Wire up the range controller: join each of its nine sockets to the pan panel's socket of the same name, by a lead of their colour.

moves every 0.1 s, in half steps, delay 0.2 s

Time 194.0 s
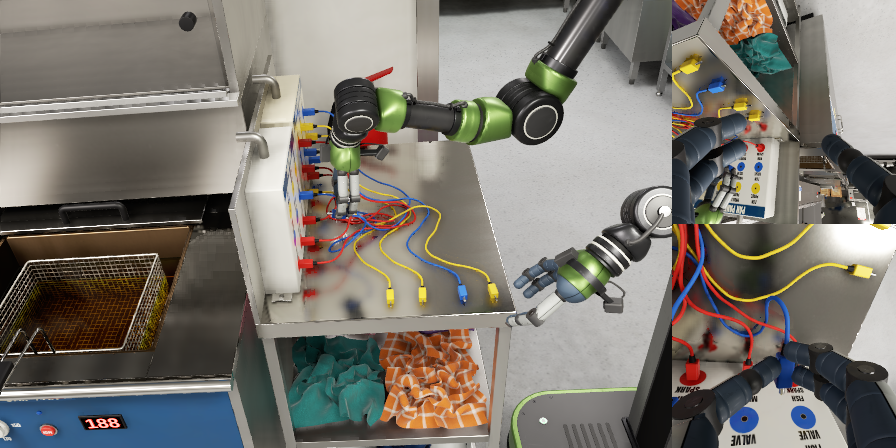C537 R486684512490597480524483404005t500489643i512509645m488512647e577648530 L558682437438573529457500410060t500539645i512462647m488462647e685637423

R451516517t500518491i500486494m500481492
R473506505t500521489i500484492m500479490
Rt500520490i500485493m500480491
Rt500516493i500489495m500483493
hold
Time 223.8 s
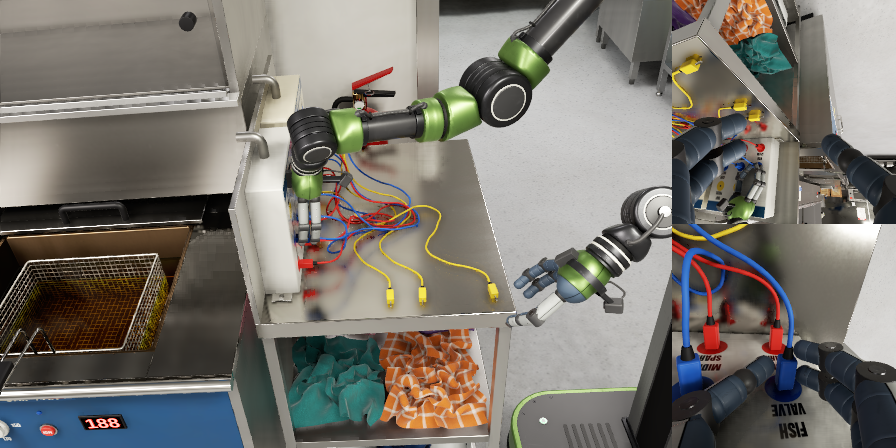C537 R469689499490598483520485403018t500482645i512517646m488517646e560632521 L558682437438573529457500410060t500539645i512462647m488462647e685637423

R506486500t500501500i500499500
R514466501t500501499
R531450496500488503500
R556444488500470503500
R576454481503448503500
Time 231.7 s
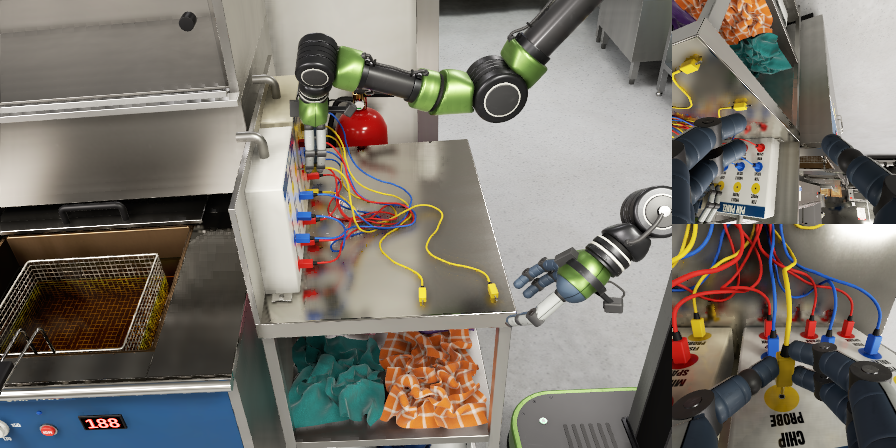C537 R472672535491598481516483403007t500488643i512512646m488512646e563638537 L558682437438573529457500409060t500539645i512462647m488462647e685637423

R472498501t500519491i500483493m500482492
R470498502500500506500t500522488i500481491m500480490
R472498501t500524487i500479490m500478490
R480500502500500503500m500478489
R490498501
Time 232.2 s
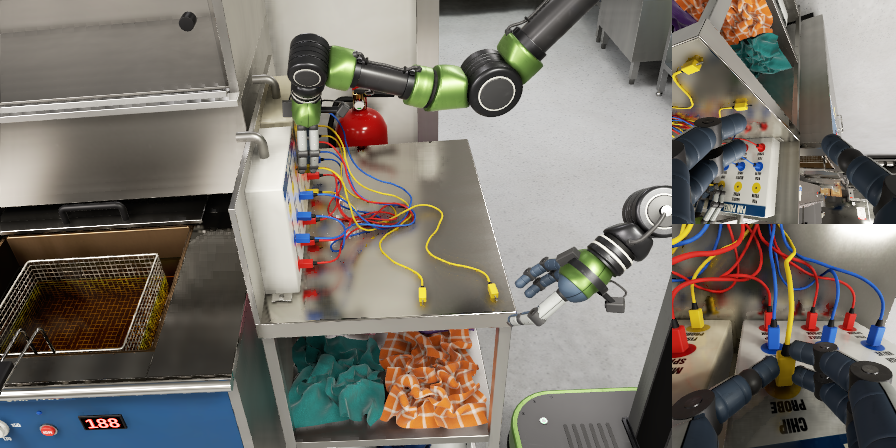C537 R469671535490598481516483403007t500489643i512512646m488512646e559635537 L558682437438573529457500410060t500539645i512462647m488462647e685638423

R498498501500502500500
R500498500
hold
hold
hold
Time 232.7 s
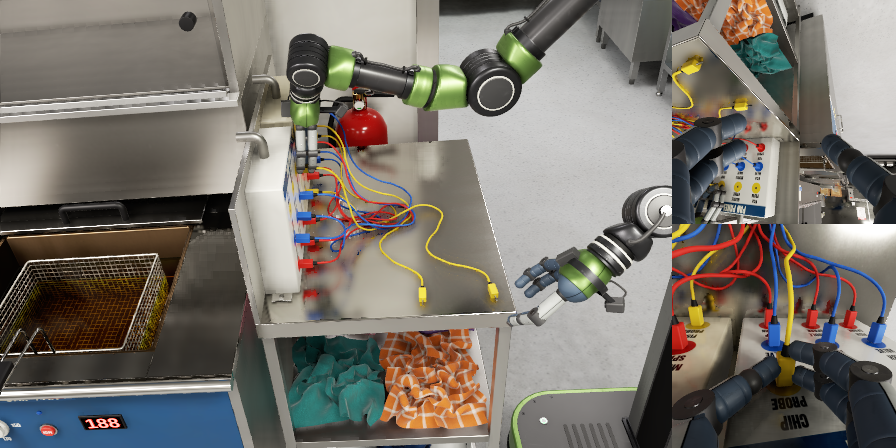C537 R468671535491598481516483403006t500489643i512512646m488512646e559635537 L558682437438573529457500409060t500539645i512462647m488462647e685638423

hold
R503498500
R506498500
hold
hold
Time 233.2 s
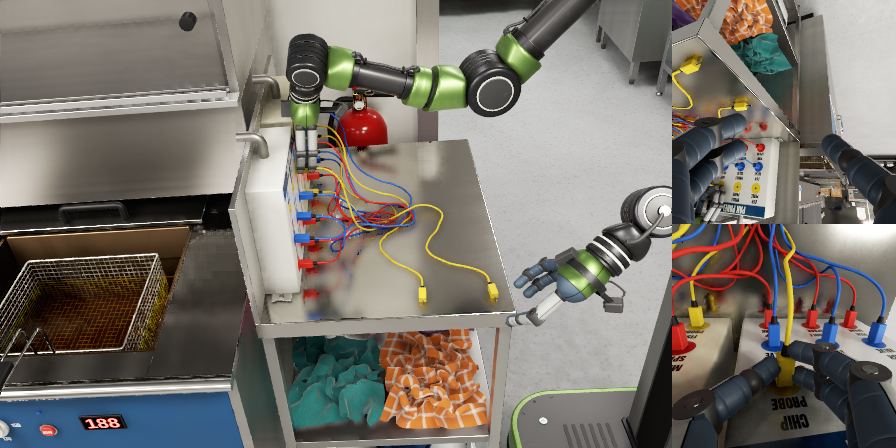C537 R468671535491598481516483403006t500489643i512512646m488512646e559635537 L558682437438573529457500409060t500539645i512462647m488462647e685638423

R506498500t500519491i500483493m500482492
Rt500516493i500486494m500484493
Rt500518491i500485493m500483492
Rt500520489i500482492m500481491
Rt500523488i500480491m500479490
Rt500524486i500479490m500478489
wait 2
R503498500
hold
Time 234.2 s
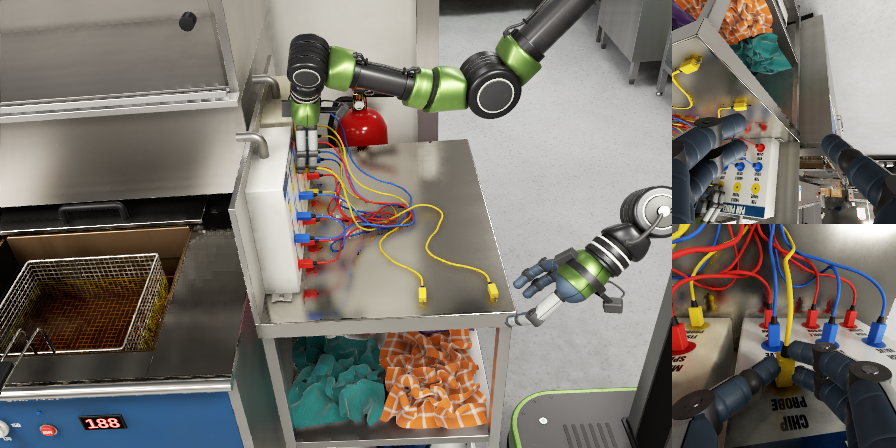C537 R469671535490598481516483403006t500489643i512512646m488512646e560636537 L557682437438573529457500410060t500539645i512462647m488462647e685637423

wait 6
Rt500523487i500480490
Rt500516492i500487494m500485493
Rt500502499i500498498m500497498
Rt500493502i500505501m500505500
Rt500492502i500506501m500505500
Rt500492502i500506501m500505500
R503496500t500497501i500503500m500502500
R508484501
R519468497500496500500t500501500i500499500
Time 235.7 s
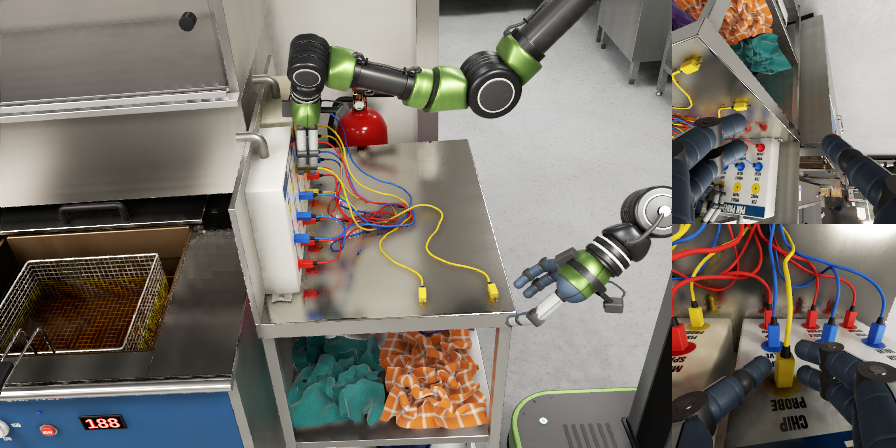C537 R469671535490598481516483403021t500480645i512518647m488518646e560636537 L558682437438573529457500410060t500539645i512462647m488462647e685637423

R545450482501488502500
R572442458501474502500
R601452427501454504500
R620472403502438506500
R628492385504426507500
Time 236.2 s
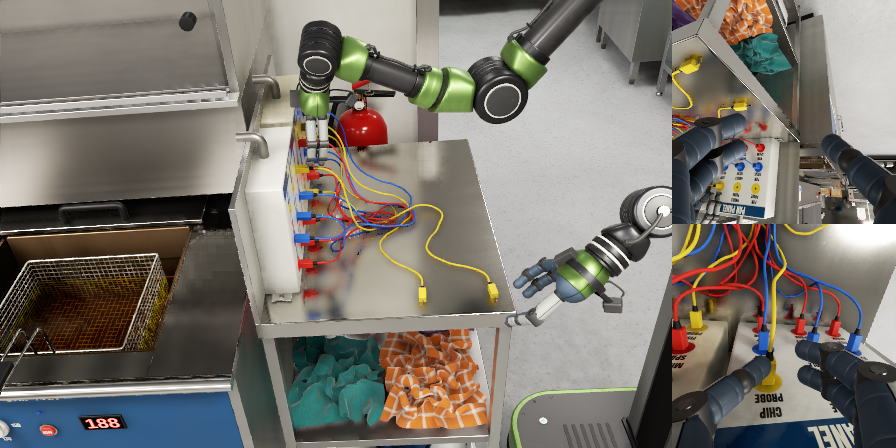C537 R476664531491598481524484404020t500481645i512517647m488518646e563638536 L557682438438573529457500410060t500539645i512462647m488462647e685637423

R629506377504422507500
R626520374504420507500
R622536375504420507500
R617556379504420507500
R610576385504420507500
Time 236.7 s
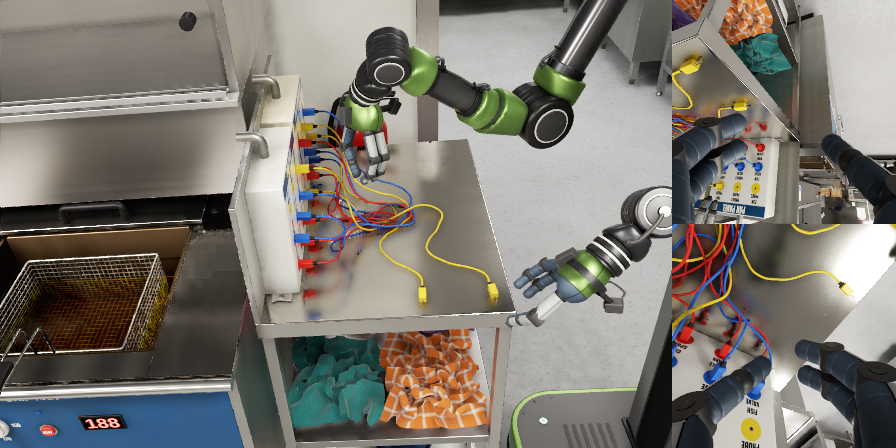C537 R503664505496598481572489432020t500481645i512517647m488518646e587652530 L558682437438573529457500410060t500539645i512462647m488462647e685637423

R597600399504420507500
R582620415504422507500
R562634438502434506500
R541632459501450504500
R521608479500470503500
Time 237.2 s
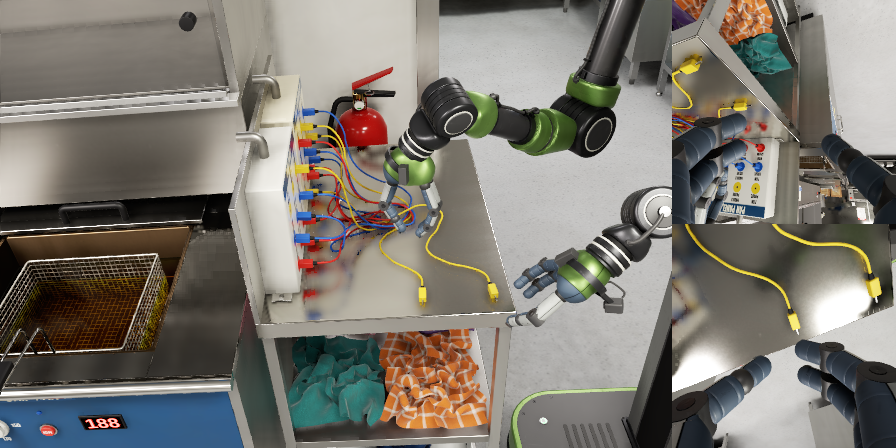C537 R520681486501599484596495474020t500481645i512517647m488518646e603658531 L558682437438573529457500410060t500539645i512462647m488462647e685638423

R509578492
R504544499
R503520500
hold
hold
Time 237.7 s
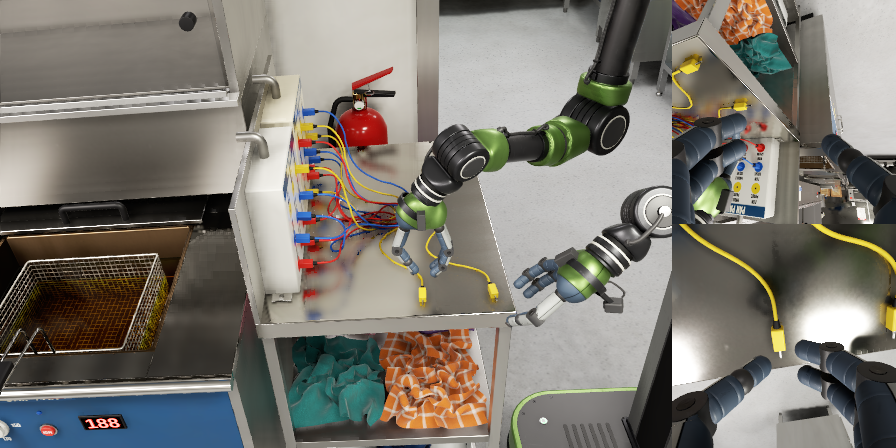C537 R524699482502599485600496492020t500481645i512517647m488518646e611660535 L558682437438573529457500409060t500539645i512462647m488462647e685638423

hold
R497522500498498501500
R493544498
R494560500
R496558501500498500500
R498548501
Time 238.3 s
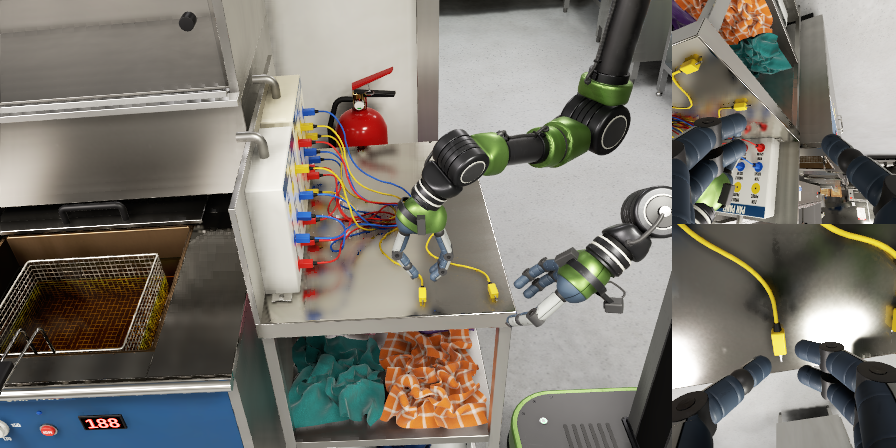C537 R523704482502599484600497492020t500481645i512517647m488518646e611660536 L558682437438573529457500409060t500539645i512462647m488462647e685638423

R500536500
hold
hold
R501502502
hold
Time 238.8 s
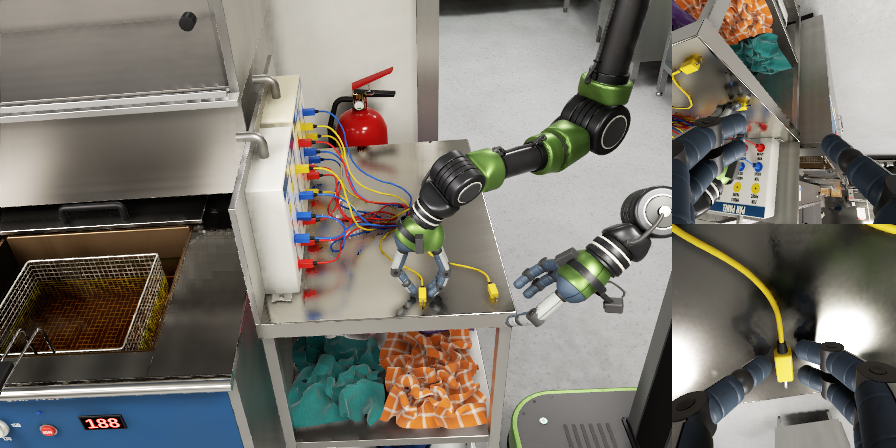C537 R523712482502599484600496493020t500481645i512517647m488518646e612660536 L558682437438573529457500409060t500539645i512462647m488462647e685638423

hold
Rt500505500i500495500m500496500
hold
Rt500505500i500495500m500496500
Rt500505500i500495500m500495500
Rt500500499i500499500
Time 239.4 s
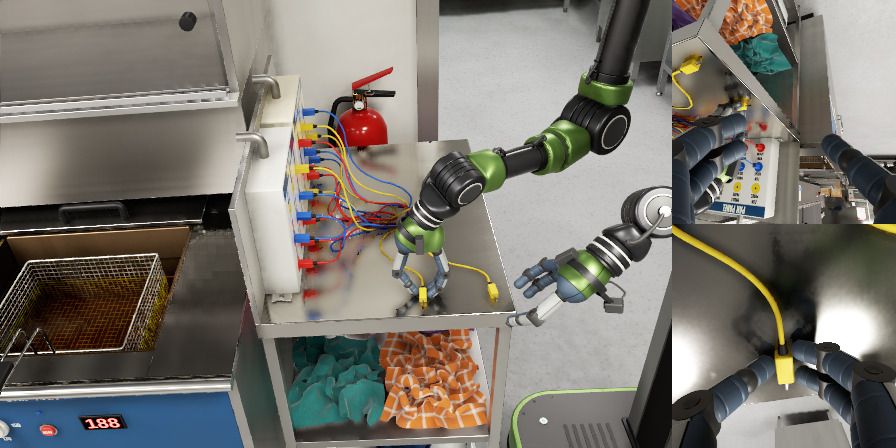C537 R523712482502599484600496493013t500485646i512514647m488515646e612660536 L558682437438573529457500409060t500539645i512462647m488462647e685637423

Rt500510495i500492497m500493497
Rt500521489i500484493m500485493
Rt500528484i500478489m500480490
Ri500478489m500480490
Rt500520490i500483492m500484492
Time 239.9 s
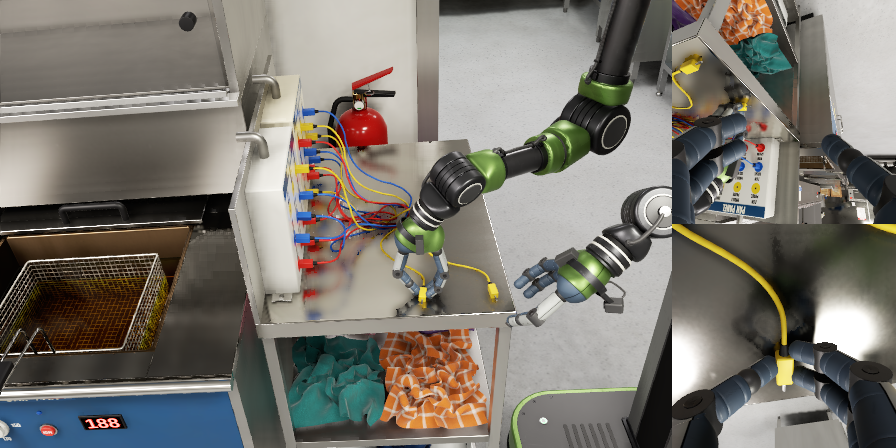C537 R523712482502599484600496493007t500488644i512512646m488513646e612660536 L558682437438573529457500410060t500539645i512462647m488462647e685638423

R501492502t500517492i500485494m500486494
R501478504
R501454507500504500500
R499428514499512498500
R496404520497528497500
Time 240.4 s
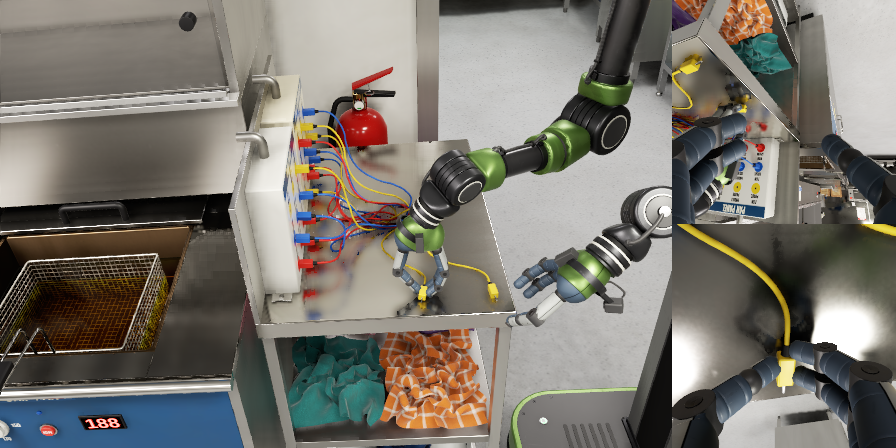C537 R523711482502599484600497493007t500489643i512513646m488513646e612660536 L558682437438573529457500410060t500539645i512462647m488462647e685638423

R492388528496550495500
R488382535495566494500t500518491i500484493m500484493
R482380540496576493500t500521489i500481491m500482492
R470386548496580493500t500523487i500479490m500480491
R459392557495582491500t500524486i500478489m500479490
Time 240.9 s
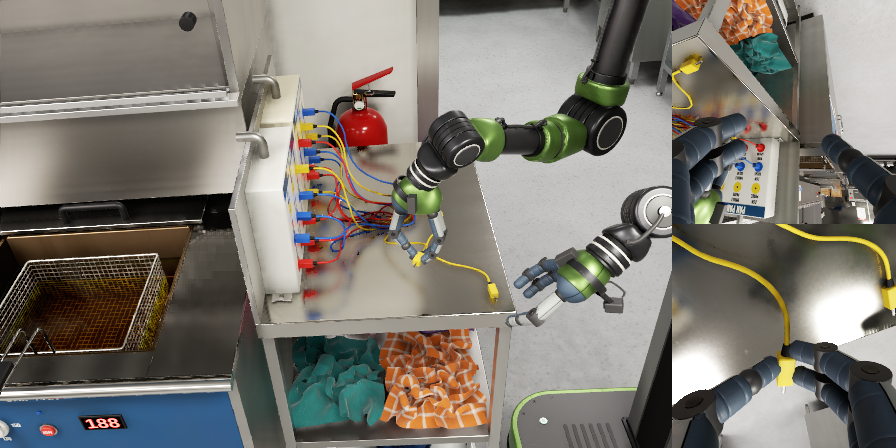C537 R521691486500598481594494467007t500489643i512513646m488513646e609659535 L558682437438573529457500410060t500539645i512462647m488462647e685638423

R446408566495582491500
R433424572495582491500
R418444577496582493500
R410462579496582493500t500522488i500480491m500481491
R398478578496578493500t500519490i500482492m500483492
